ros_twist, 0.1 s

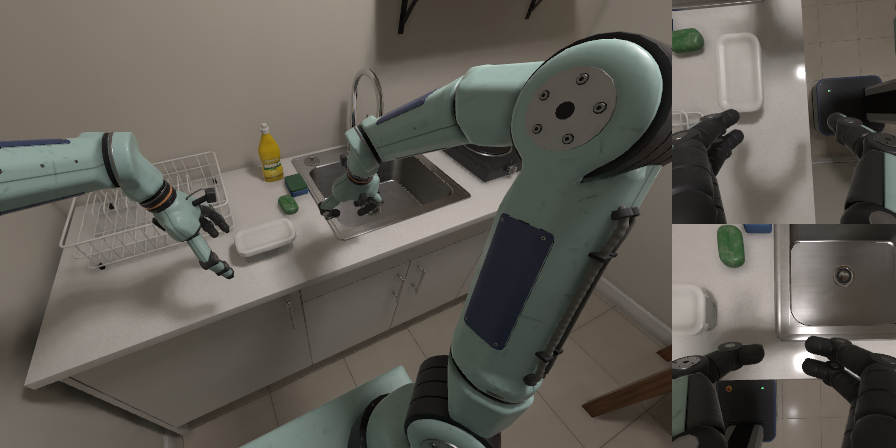R 561 -299 1040, 34 -3 -94, -7 -100 0, 46, tips 0 -35 158, 15 34 160, -15 34 161. L 540 37 1070, 0 -33 -94, -100 1 -1, 115, tips 0 70 176, 15 -68 178, -15 -68 178. Camera 44 -33 1583, 64 -29 -71, -41 -91 0

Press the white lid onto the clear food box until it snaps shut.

right_twist: {linear: {x: 0.000, y: 0.000, z: 0.000}, angular: {x: 0.00, y: 0.00, z: 0.00}}
right_gripper: {position: 0.046}
right_thumb: {thumb_x: 0.000, thumb_y: 0.000, thumb_z: 0.000}
right_index: {index_x: 0.000, index_y: 0.000, index_z: 0.000}
right_middle: {middle_x: 0.000, middle_y: 0.000, middle_z: 0.000}
left_twist: {linear: {x: -0.033, y: 0.033, z: 0.013}, angular: {x: 0.00, y: 0.00, z: 0.00}}
left_gripper: {position: 0.116}
left_thumb: {thumb_x: 0.000, thumb_y: 0.000, thumb_z: 0.000}
left_index: {index_x: 0.000, index_y: 0.000, index_z: 0.000}
left_middle: {middle_x: 0.000, middle_y: 0.000, middle_z: 0.000}
